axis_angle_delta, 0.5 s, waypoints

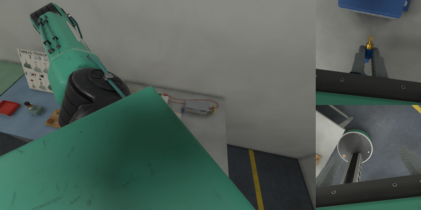R 488 -308 596, 0 0 -100, 0 -100 0, 110. L 150 675 55, -1 23 -97, 69 -70 -17, 13. Base. Head 57 56. Camera 92 61 846, 30 47 -83, 84 -54 0

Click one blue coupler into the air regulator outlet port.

right position: 0.0 0.0 0.0; rotation: 0.54 -0.83 -0.13 0.1
left position: 1.2 1.7 -0.1; rotation: 0.57 -0.31 -0.76 0.3; gripper: 0.0
base: 0.0 0.0 0.0
